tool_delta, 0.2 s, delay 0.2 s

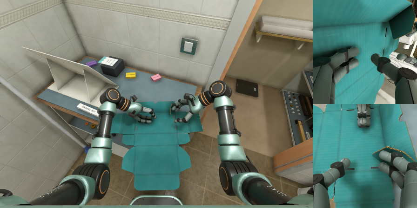R 99 584 391, -69 72 -1, -1 1 100, 50, tips 0 -34 146, 12 33 146, -12 32 146. L -27 615 390, 74 67 -2, 67 -74 -3, 20, tips 0 19 146, 12 -18 147, -12 -18 147. Base. Head 0 52. Camera 657, 0 79 62, 100 0 0

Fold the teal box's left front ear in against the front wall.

R521527542501500497499t500501500i500498500m500500500 L498487510498499499522t500500500i500478502m500479503 B500500500
